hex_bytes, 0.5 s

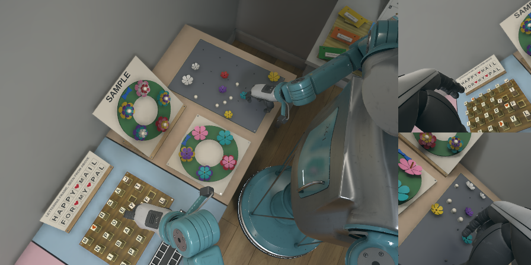R 188 1027 478, 0 100 -1, -81 0 59, 34, tips 15 12 124, 16 81 125, 6 43 74. L -116 789 68, 0 100 0, 97 0 -25, 96, tips 15 12 123, 21 -106 124, 4 -106 125. Base. Camera 1092, -2 94 34, 100 2 0

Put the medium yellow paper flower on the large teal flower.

2318F982F8057E9C51A48800800800800800800800800800800800800800800800000800800800800800800800800800800800800
